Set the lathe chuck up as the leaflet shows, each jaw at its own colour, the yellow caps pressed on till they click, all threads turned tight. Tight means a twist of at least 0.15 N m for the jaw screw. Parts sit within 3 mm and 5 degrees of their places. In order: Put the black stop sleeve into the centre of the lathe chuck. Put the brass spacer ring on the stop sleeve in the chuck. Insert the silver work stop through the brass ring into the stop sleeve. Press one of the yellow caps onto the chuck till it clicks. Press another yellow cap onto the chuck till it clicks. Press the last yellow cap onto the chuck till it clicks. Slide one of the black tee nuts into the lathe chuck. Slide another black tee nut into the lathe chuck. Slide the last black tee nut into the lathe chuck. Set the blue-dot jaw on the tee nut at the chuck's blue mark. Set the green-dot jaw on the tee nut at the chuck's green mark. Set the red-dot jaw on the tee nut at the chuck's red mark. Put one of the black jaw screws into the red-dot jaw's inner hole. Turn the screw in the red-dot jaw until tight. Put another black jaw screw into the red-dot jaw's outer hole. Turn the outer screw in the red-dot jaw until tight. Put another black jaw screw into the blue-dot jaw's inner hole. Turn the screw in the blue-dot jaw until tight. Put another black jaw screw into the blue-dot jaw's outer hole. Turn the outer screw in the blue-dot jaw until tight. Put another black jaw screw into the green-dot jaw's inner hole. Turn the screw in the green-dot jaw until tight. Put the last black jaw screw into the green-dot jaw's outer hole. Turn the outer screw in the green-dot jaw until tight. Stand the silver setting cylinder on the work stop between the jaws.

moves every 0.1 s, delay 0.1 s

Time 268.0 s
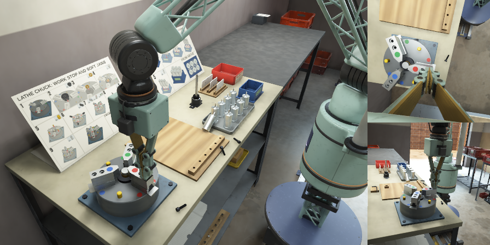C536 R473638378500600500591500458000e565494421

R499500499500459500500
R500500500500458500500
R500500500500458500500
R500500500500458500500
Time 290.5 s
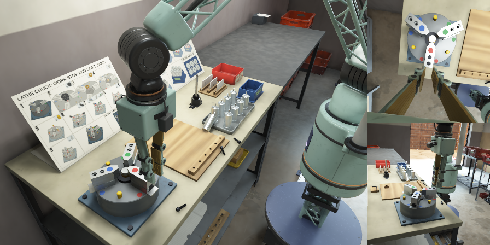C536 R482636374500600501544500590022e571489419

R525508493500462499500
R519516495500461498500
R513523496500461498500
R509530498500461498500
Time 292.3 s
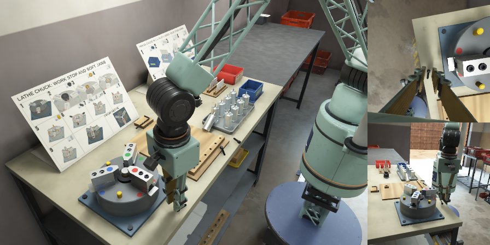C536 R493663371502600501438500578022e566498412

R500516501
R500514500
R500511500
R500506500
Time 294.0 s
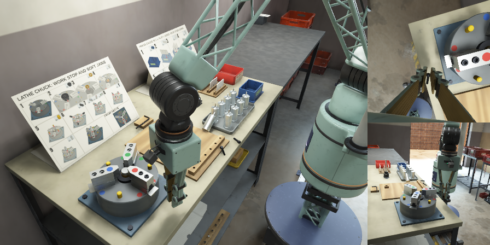C536 R493652371499600499454500589012e573489416

R493444501500536502500
R486454501500537504500
R478471502501535508500
R473484504503532511500
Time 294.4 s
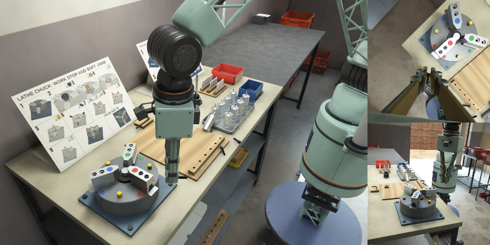C536 R489630372495600500504500600012e580481420

R470494504504529513500
R470498504505528513500
R470500503507526514500
R470501504510524515500
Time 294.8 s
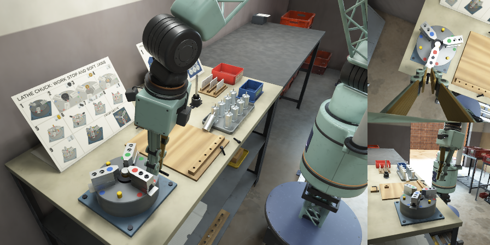C536 R477627374481598510545500589012e579484416

R471502504513522517500
R471501504515521518500
R471501504520519520500
R470501504524517521500
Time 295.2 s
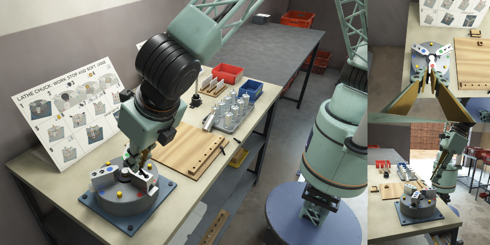C536 R465627376469589533571499570012e575494403

R472501503526515521500
R475500503526513519500
R477500503525510518500
R479501503525509516500
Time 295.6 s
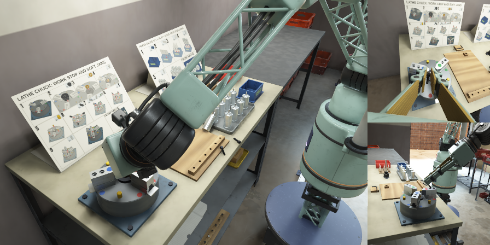C536 R454627377461565565585498553012e566516385

R482501502523508514500
R483501502523508512500
R484501502522507510500
R485504502521507509500
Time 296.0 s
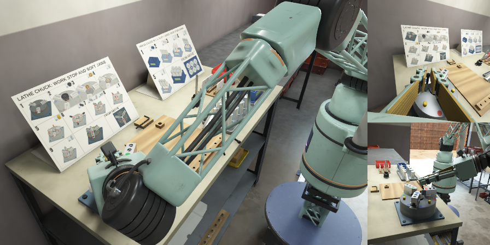C536 R447626378462538584591499541012e557543374

R486506502520506509500
R488510502518504507500
R494515502513502505500
R498515501
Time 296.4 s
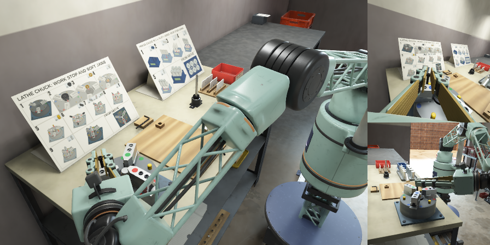C536 R442629379468515594595499532012e550568369

R500509500
hold
hold
hold
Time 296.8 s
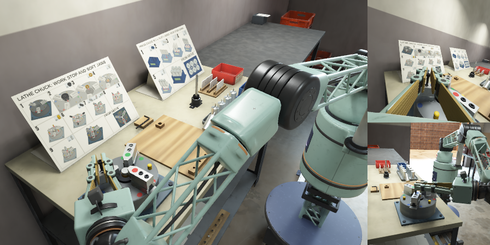C536 R441632379467510594594500533012e550571368

hold
R500501500
R500502500
R500504500
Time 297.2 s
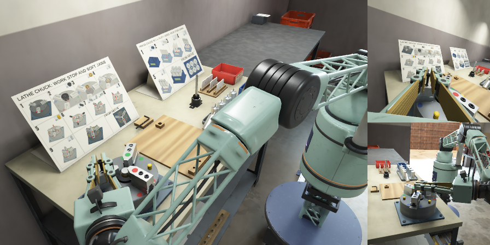C536 R441632379467511594594500533012e550571368

R500505500
R500505500
R500505500
R500505500
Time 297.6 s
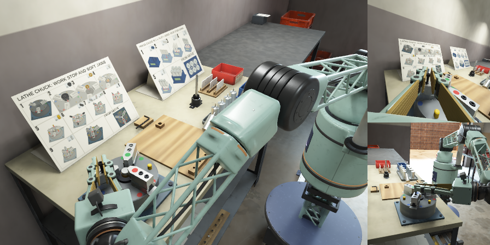C536 R441634379467511594594500533012e550573368

R500506500
R500500500
hold
hold
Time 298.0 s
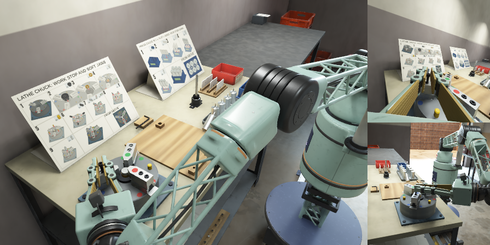C536 R441634379467510594594499533012e550573368

hold
hold
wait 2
R499499500
R500498500
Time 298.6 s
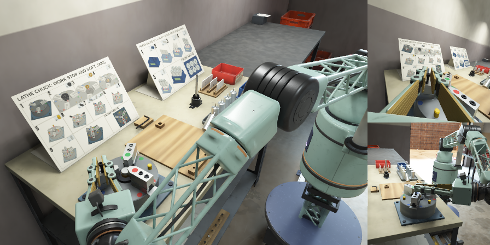C536 R441634379467511594594499533012e550572368

R500498499
R501499498
R500502498
R500503499
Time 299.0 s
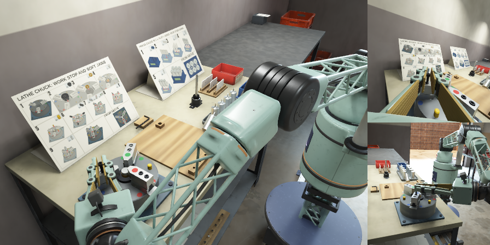C536 R442634378467511594594500533012e550573368

R500504500
R500504500
R500505500
R500505500
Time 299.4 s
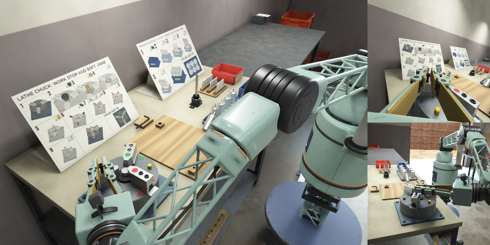C536 R441636378467511594594500533012e550574368

R500505500
R500505500
R500506500
R500506500
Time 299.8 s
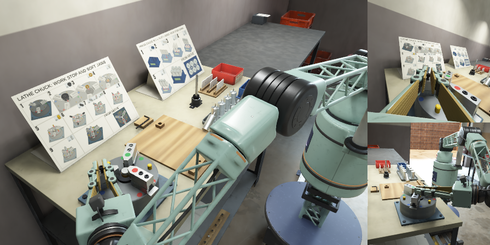C536 R441638378467511594594500533012e550576367

R500505500
R500504500
hold
hold
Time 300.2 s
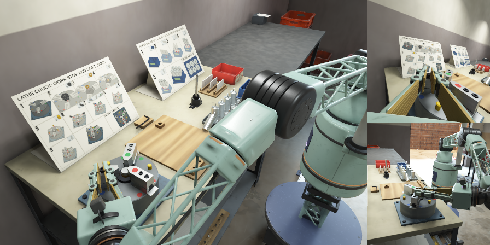C536 R441640378467511594594500533012e549577367

hold
R500500500499500500510
R500500500500500500508
hold
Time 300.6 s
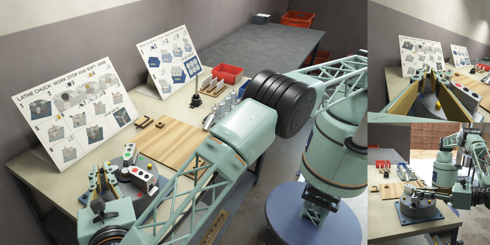C536 R441640378467511594594500533022e549577367

R500500500
hold
hold
hold
R500494500497497499500
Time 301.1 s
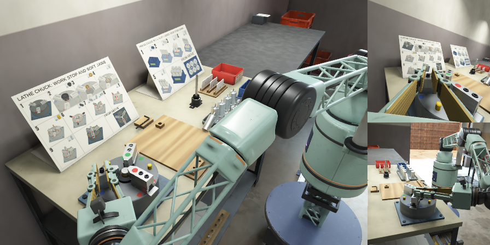C536 R441640378467511594594500533020e549577367

R499488500494493498497
R500487501491490496497
R499496500489487495500
R500498500487485493497
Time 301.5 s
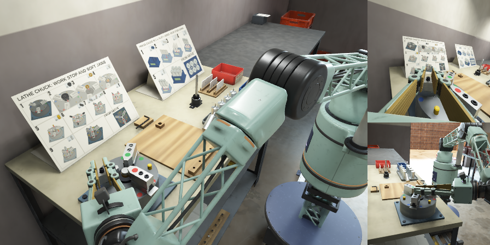C536 R441636379459516590591500541020e553562369

R500497500486484491500
R500497500485484489500
R500497500485482488500
R500496501485481487500
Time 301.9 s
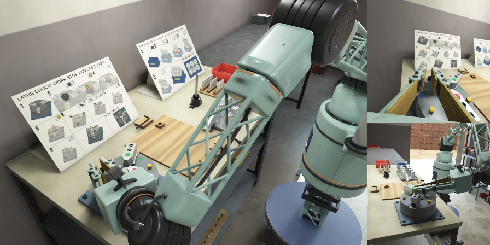C536 R441636379440535572577499564017e562528379

R500496502485479484500
R499497502485477481500
R499496501486476480500
R499497501487477480500
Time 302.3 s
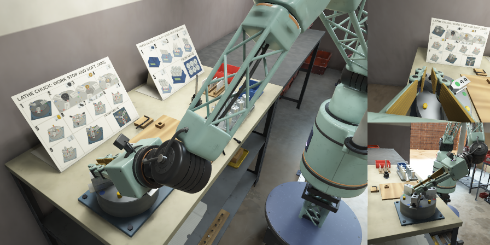C536 R441635379432558544553498585017e569504396

R499498502489478481500
R499498502492481484500
R498498502494483486500
R498500501495486487500
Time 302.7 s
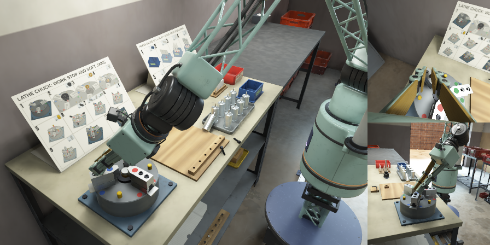C536 R441634379438576518526498596017e571493412

R497499503496487488500
R497499502497488489500
R498500502498488490500
R498501502498488490500
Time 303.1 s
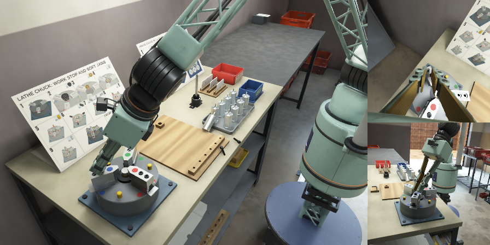C536 R441634380449586506508498600017e568491419

R499500502499488489500
R498500502499487488500
R499501502500486488500
R498501503501483486500
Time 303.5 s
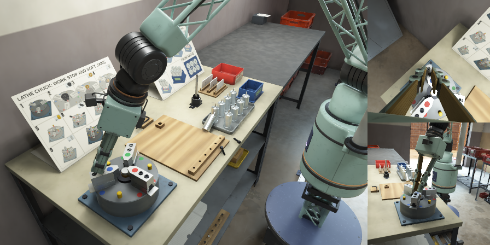C536 R440633381462592498491499600017e564494424

R499501502502480483500
R498502503504476481500
R499502503506475480500
R499503503506478483500
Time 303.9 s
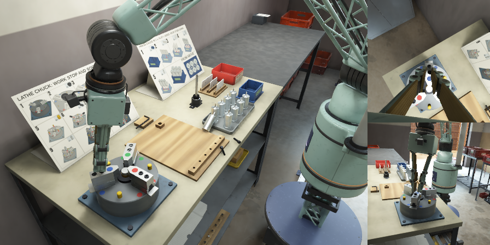C536 R440633382485599495461499592017e552505425

R499505502505485488500
R500504501504492493500
R500503501502497497500
R500502500
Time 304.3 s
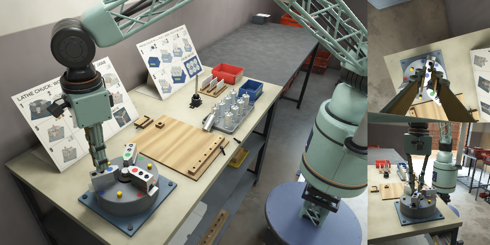C536 R440635383500600500444500583017e545515423

hold
hold
hold
R500500500
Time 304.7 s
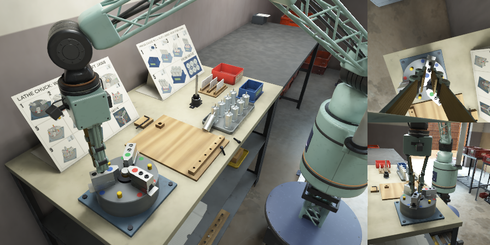C536 R440635383500600500444500583017e545516423

R500502500
R500503500
R500505500
R500505500
R500505500
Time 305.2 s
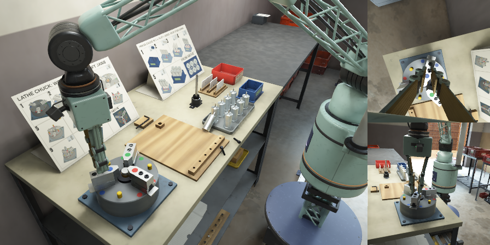C536 R440636383500600500444500583017e545516423

R500505500
R500506500
R500505500
R500504500
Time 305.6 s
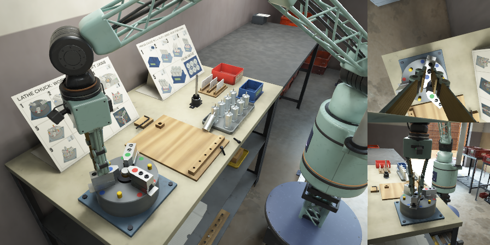C536 R440638383500600500444500583017e544517423

R500504500
R500500500
hold
hold
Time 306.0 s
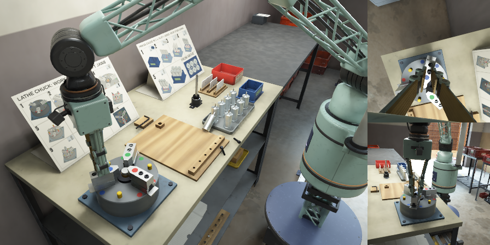C536 R440639383500600500444500583017e544517423

hold
hold
hold
R501499500
R501499500500500500483
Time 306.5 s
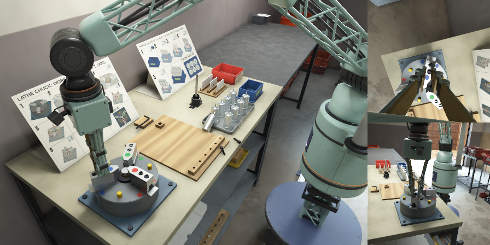C536 R440639383500600500444500583017e544517423

R500499500
hold
hold
hold
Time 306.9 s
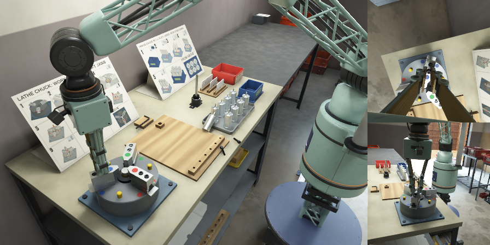C536 R440638383500600500444500583012e544517423

hold
R500500500500502500500
R500500500500516500500
R500500500500532500500
R500500500500540500500
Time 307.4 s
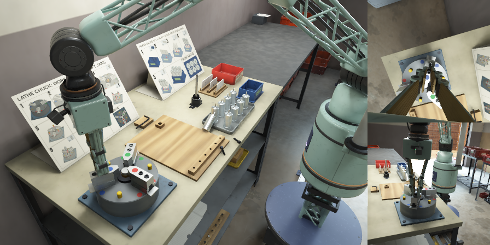C536 R440638383500600500458500591012e544517423

R500500500500541500500
R500500500500541500500
R500500500500542500500
R500499500500541500500
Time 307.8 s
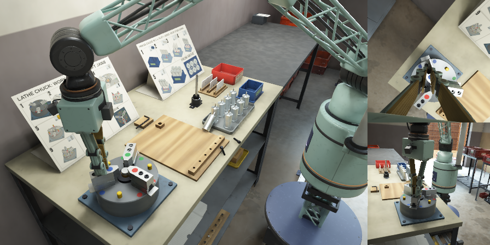C536 R440638383500600500517500599012e544517423

R500500500500541500500
R500500500500541500500
R500500500500541500500
R500500500501541500500
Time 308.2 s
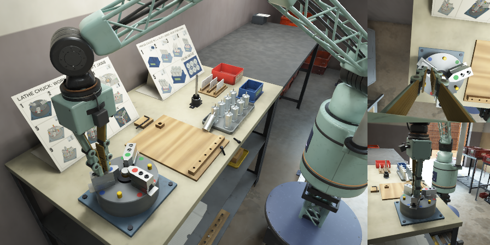C536 R440638383500600500564500577012e544517423

R500500500501541500500
R500500500500541500500
R500500501500541500500
R500500501500541500500
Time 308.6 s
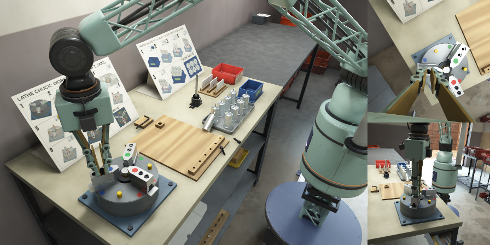C536 R440638383500600500598500519012e544517423

R500500500501541500500
R500500500501541500500
R500500500501541500500
R500500500500541500500
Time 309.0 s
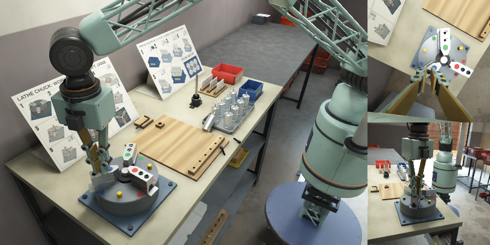C536 R440638383500600500592500460012e544517423

R501500500500541500500
R501500500500536500500
R501500500500521500500
R500500500500507500500
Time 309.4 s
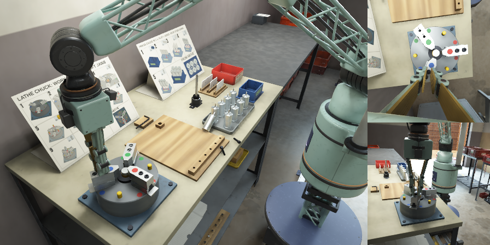C536 R440638383500600500557500418012e545516423

hold
hold
R500500500500500500510
R500500500500500500506
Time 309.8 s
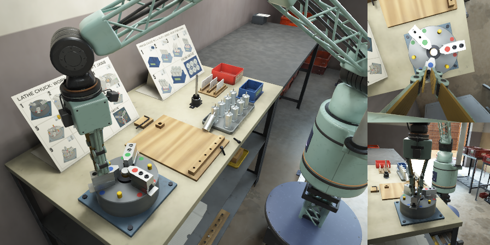C536 R440638383500600500556500417012e544517423

hold
hold
R500500500500495500500
R500500500500479500500
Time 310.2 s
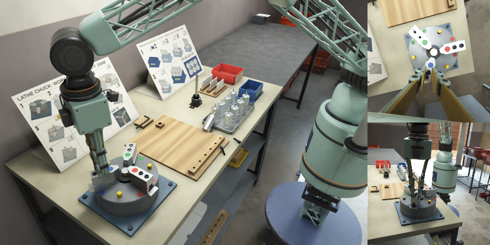C536 R440638383500600500556500417018e544517423

R500500500500465500500
R500500500500459500500
R500500500500458500500
R500500500500458500500
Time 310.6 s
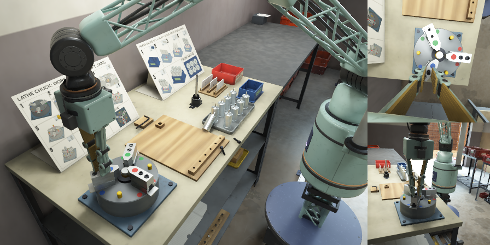C536 R440638383500600500589500454018e544517423

R500499500500458500500
R500500500500458500500
R500500500500458500500
R500500500500458500500
